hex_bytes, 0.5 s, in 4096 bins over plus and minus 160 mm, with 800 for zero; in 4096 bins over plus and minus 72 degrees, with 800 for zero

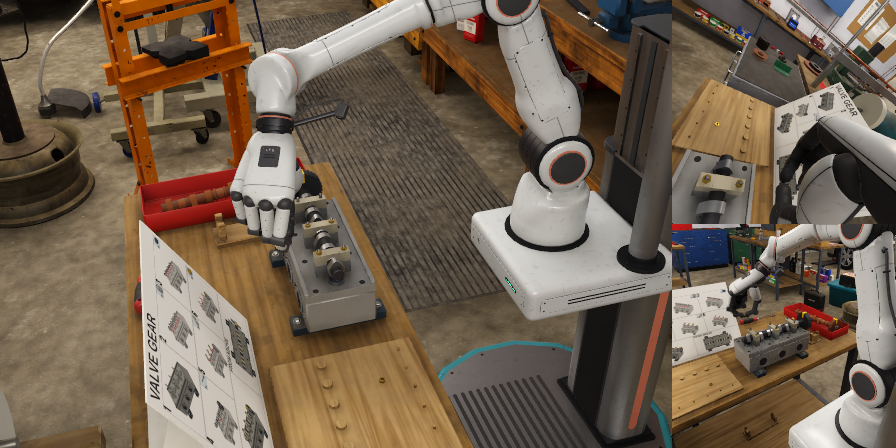R -130 775 1090, -1 100 -1, -15 -2 -99, 0, tips 24 54 155, 26 79 157, 9 62 98, -14 58 87, -31 57 79. Base. Camera 958, -3 56 83, 100 5 0

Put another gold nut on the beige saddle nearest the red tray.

6562888087FE80459AFFF800800800800800800800800800800800800800800800800800800
